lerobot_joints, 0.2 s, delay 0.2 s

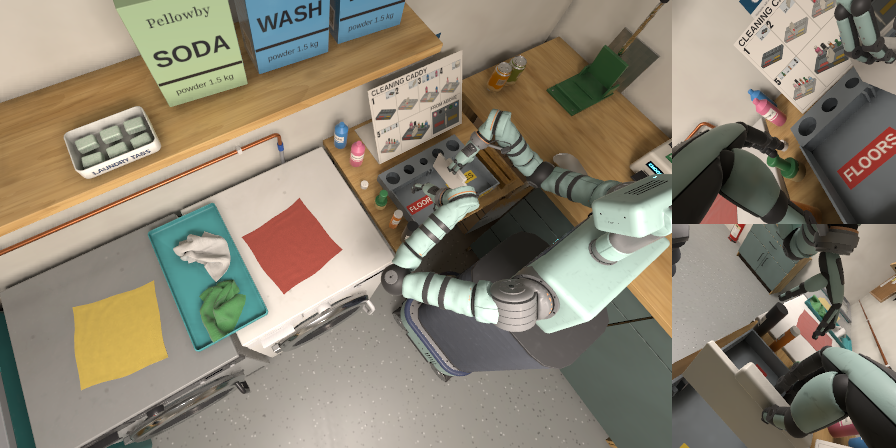R joints 46 17 -14 100 110 -129 10, 455 -59 169, 1 1 -100, 4 100 1, 10, tips 14 27 105, 18 50 105, 3 49 106. L joints 49 39 -40 130 87 -140 121, 424 115 176, 0 0 -100, -100 0 0, 81, tips 13 10 103, 18 -89 104, 3 -90 105. Torso joints 302. Base. Camera 192 708 1234, 29 -26 -92, -58 -81 4
{"right_j1.pos": 45.9, "right_j2.pos": 17.2, "right_j3.pos": -14.2, "right_j4.pos": 99.7, "right_j5.pos": 109.9, "right_j6.pos": -128.7, "right_j7.pos": 10.1, "right_grip.pos": 12, "right_thumb_x.pos": 13.6, "right_thumb_y.pos": 27.4, "right_thumb_z.pos": 104.5, "right_index_x.pos": 18.0, "right_index_y.pos": 49.7, "right_index_z.pos": 105.3, "right_middle_x.pos": 2.5, "right_middle_y.pos": 49.4, "right_middle_z.pos": 106.2, "left_j1.pos": 49.3, "left_j2.pos": 38.7, "left_j3.pos": -39.6, "left_j4.pos": 130.2, "left_j5.pos": 86.6, "left_j6.pos": -140.0, "left_j7.pos": 121.2, "left_grip.pos": 100, "left_thumb_x.pos": 12.8, "left_thumb_y.pos": 10.3, "left_thumb_z.pos": 103.3, "left_index_x.pos": 17.8, "left_index_y.pos": -89.1, "left_index_z.pos": 104.2, "left_middle_x.pos": 3.4, "left_middle_y.pos": -89.6, "left_middle_z.pos": 105.2, "t1.pos": 301.7, "forward.pos": 0.0, "left.pos": 0.0, "turn_left.pos": 0.0}

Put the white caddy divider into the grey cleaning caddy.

{"right_j1.pos": 44.6, "right_j2.pos": 16.4, "right_j3.pos": -13.6, "right_j4.pos": 99.3, "right_j5.pos": 109.4, "right_j6.pos": -128.6, "right_j7.pos": 5.9, "right_grip.pos": 0, "right_thumb_x.pos": 15.7, "right_thumb_y.pos": 59.3, "right_thumb_z.pos": 88.6, "right_index_x.pos": 16.3, "right_index_y.pos": 28.8, "right_index_z.pos": 95.2, "right_middle_x.pos": 3.8, "right_middle_y.pos": 37.0, "right_middle_z.pos": 100.5, "left_j1.pos": 49.2, "left_j2.pos": 38.7, "left_j3.pos": -39.6, "left_j4.pos": 130.1, "left_j5.pos": 86.6, "left_j6.pos": -140.0, "left_j7.pos": 121.1, "left_grip.pos": 100, "left_thumb_x.pos": 12.8, "left_thumb_y.pos": 10.3, "left_thumb_z.pos": 103.3, "left_index_x.pos": 17.8, "left_index_y.pos": -89.1, "left_index_z.pos": 104.2, "left_middle_x.pos": 3.4, "left_middle_y.pos": -89.6, "left_middle_z.pos": 105.2, "t1.pos": 301.7, "forward.pos": 0.0, "left.pos": 0.0, "turn_left.pos": 0.0}
